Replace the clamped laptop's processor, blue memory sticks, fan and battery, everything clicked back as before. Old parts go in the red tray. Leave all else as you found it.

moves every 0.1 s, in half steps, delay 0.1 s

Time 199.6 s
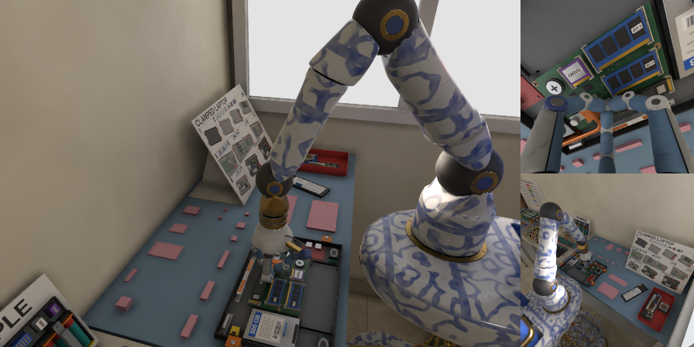C529 R506640387500600500403500475006t500489631i511505632m490505632e547507387

hold
hold
R500510500
R500514500
R500508500
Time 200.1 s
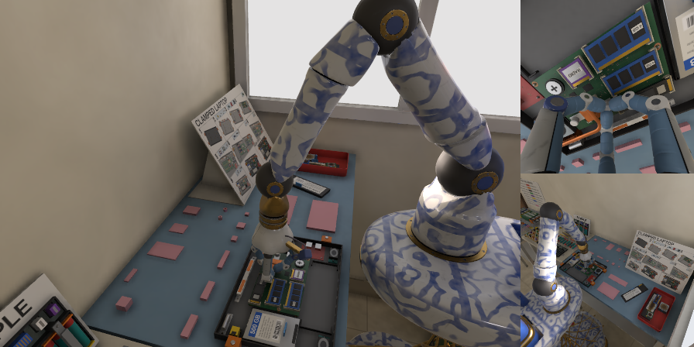C529 R506640387499600500403500475006t500489631i511505632m490505632e547507387

R500500500i474486473m526486473
hold
R500500500
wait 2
Rt500511493i485492488m515492488
Rt500500499i499500500m501500500
Rt500499500i501500500m499500500
Rt500498500i502501500m499501500
Rt500498500i502501500m498501500
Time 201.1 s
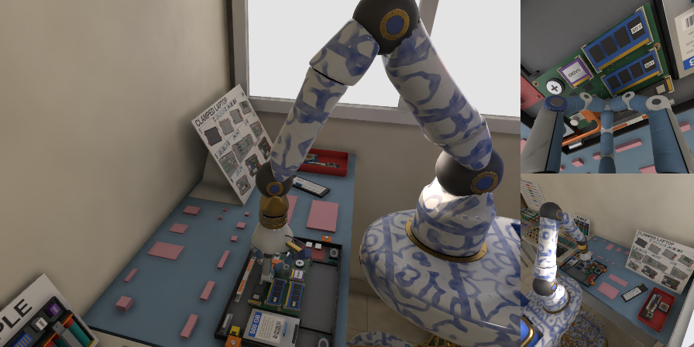C529 R506640387500600500403500475008t500488631i511506632m490505632e547506387

Rt500497500i502501500m497501500
Rt500495501i504502500m494503500
Ri503502500m496503500
hold
hold
Ri500501500
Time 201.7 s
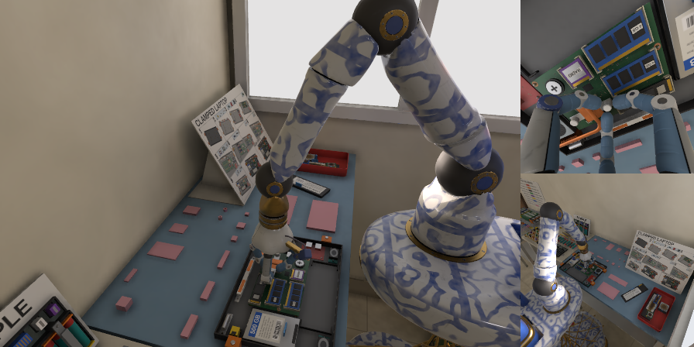C529 R506640387500600500403500475020t500482632i516509632m484509632e547507387

hold
R500496500
R500490500
R502484499
R502482499
R500486500
hold
